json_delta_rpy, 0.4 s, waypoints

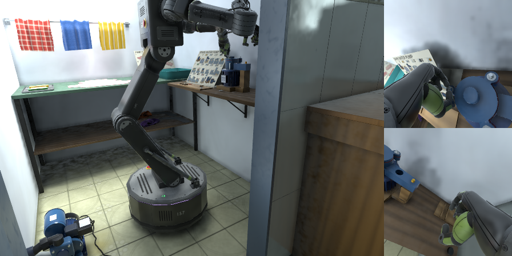R 473 -185 1036, 0 0 -100, 99 13 0, 23, tips 17 21 106, 17 73 107, 6 44 74, -10 40 66, -21 39 60. L 523 163 974, 0 0 -100, -66 -75 0, 2, tips 18 -33 107, 19 -57 108, 6 -44 69, -10 -41 62, -22 -40 56. Base. Camera -329 -1296 1027, 35 88 -32, 93 -38 -3

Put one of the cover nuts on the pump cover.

{"right": {"position": {"x": -0.2, "y": 0.0, "z": 0.1}, "grip": 0.25, "thumb": {"thumb_x": 0.0, "thumb_y": -0.1, "thumb_z": 0.0}, "index": {"index_x": -0.4, "index_y": 0.8, "index_z": 0.3}, "middle": {"middle_x": 0.0, "middle_y": 0.0, "middle_z": 0.1}, "ring": {"ring_x": 0.0, "ring_y": 0.0, "ring_z": -0.2}, "little": {"little_x": 0.2, "little_y": 0.0, "little_z": 0.1}}, "left": {"position": {"x": 0.9, "y": -0.2, "z": -1.7}, "rotation": {"roll": 0.1, "pitch": 0.2, "yaw": -25.3}, "thumb": {"thumb_x": 0.0, "thumb_y": -1.1, "thumb_z": -0.1}, "index": {"index_x": 0.0, "index_y": 1.0, "index_z": 0.0}, "middle": {"middle_x": 0.0, "middle_y": 0.0, "middle_z": -0.1}, "ring": {"ring_x": -0.1, "ring_y": 0.8, "ring_z": 0.6}, "little": {"little_x": 0.2, "little_y": 0.0, "little_z": -0.1}}, "base": {"forward": 0.0, "left": 0.1, "turn_left": 0.0}}
